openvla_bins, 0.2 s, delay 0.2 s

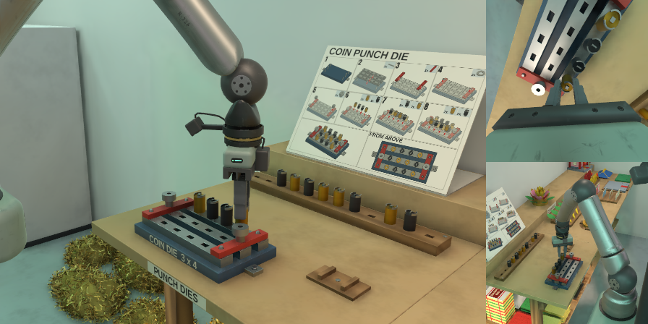R -2 83 840, -2 95 30, 17 -29 94, 22. Base. Camera 405, 1 -96 -29

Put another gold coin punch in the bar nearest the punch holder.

128 131 129 128 128 128 0 128 128 128
